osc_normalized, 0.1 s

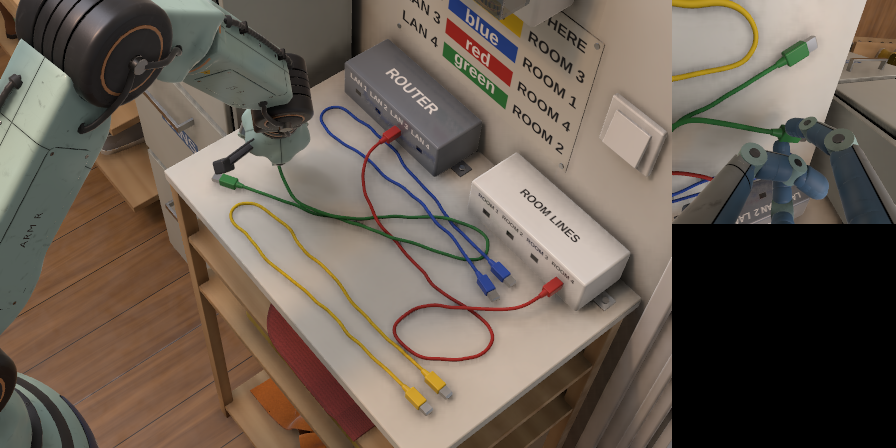R 450 298 62, 9 41 -91, 22 88 41, 21, tips 0 28 102, 12 3 147, -14 5 148. Base. Camera 156 -559 1149, 24 53 -82, 91 -42 0

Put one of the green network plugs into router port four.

[0.052, -0.040, 0.001, -0.008, -0.008, -0.139, 0.91, 0.000, 0.000, 0.000, 0.000, 0.000, 0.000, 0.000, 0.000, 0.000, 0.000, 0.000, 0.000]
